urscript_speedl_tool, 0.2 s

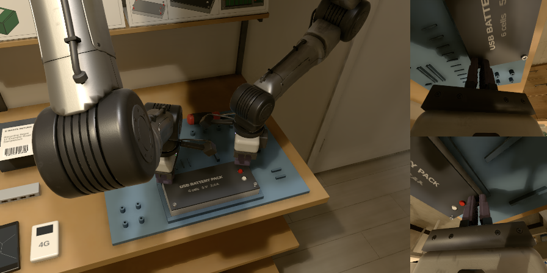R 122 626 574, 0 100 0, 11 0 99, 8. L -67 626 510, 0 100 1, -14 1 -99, 8. Base. Camera 688, 3 69 72, 100 -4 0

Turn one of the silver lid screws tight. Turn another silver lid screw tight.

speedl(in_tool([0.000, -0.003, -0.001, 0.00, 0.00, -0.03]), a=5) # right
rq_move(254) # right
speedl(in_tool([-0.003, -0.001, 0.001, 0.00, 0.00, 0.00]), a=5) # left
rq_move(254) # left
set_base([0.000, 0.000, 0.00])
